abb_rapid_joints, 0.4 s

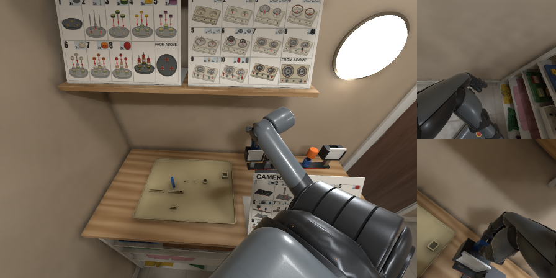R joints -20 31 29 129 21 -87 32, 374 -546 1174, 1 -1 -100, 74 -67 1, 8, tips 17 33 124, 24 57 125, 6 58 124, -14 43 57. L joints -27 6 9 73 61 -34 19, 245 303 725, 26 -76 -60, -49 -64 59, 96, tips 17 13 122, 29 -106 123, 6 -107 125, -18 -107 121. Torso joints 895. Base. Head -40 42. Camera 114 -54 1657, 57 -48 -67, -64 -77 0
T_ROB_R: MoveAbsJ [-20.1,31.1,29.1,129.0,21.1,-86.8,32.3], vmax, fine, tool0;
T_ROB_R: g_MoveTo 8.3;
T_ROB_R: Set_thumb [17.3,32.9,123.6];
T_ROB_R: Set_index [24.4,57.2,125.2];
T_ROB_R: Set_middle [5.6,58.1,124.3];
T_ROB_R: Set_ring [-13.5,42.5,56.6];
T_ROB_L: MoveAbsJ [-27.5,6.5,9.3,73.5,61.4,-34.3,19.1], vmax, fine, tool0;
T_ROB_L: g_MoveTo 96.0;
T_ROB_L: Set_thumb [16.9,12.7,121.9];
T_ROB_L: Set_index [29.1,-106.0,123.5];
T_ROB_L: Set_middle [5.6,-106.9,124.6];
T_ROB_L: Set_ring [-18.0,-107.0,121.0];
Set_torso [894.8];
Set_base [0.0,0.0,0.0];
Set_head [-39.9,41.9];

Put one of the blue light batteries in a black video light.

T_ROB_R: MoveAbsJ [-20.7,30.3,28.3,128.3,20.2,-85.2,32.2], vmax, fine, tool0;
T_ROB_R: g_MoveTo 0.0;
T_ROB_R: Set_thumb [19.6,45.9,119.5];
T_ROB_R: Set_index [23.4,49.2,122.8];
T_ROB_R: Set_middle [5.6,52.5,121.4];
T_ROB_R: Set_ring [-13.4,42.6,56.5];
